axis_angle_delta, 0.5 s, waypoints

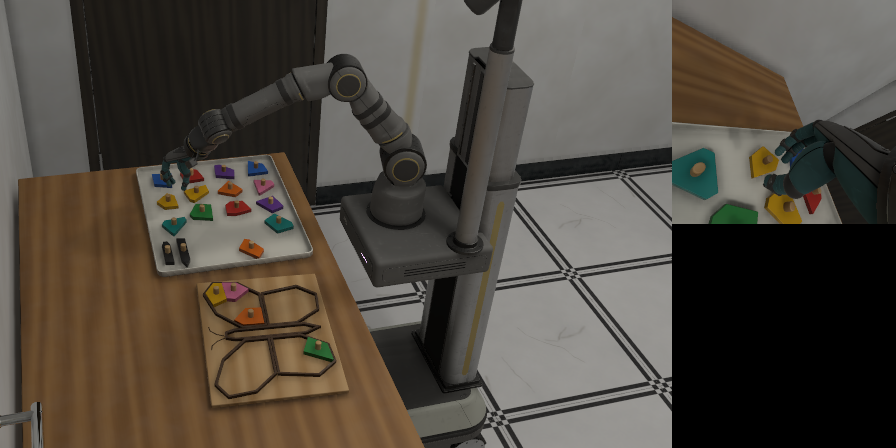R 586 -126 879, 1 1 -100, 68 -74 0, 26, tips 13 20 105, 20 59 105, 5 58 105. Base. Camera 794 1642 2053, -27 -76 -59, -96 29 6

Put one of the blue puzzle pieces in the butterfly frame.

position: 2.4 -12.3 -0.8; rotation: 0.00 0.03 -1.00 28.2; gripper: 2.6; thumb: 0.0 0.0 0.0; index: 0.0 0.0 0.0; middle: 0.0 0.0 0.0
base: 0.0 0.0 0.0
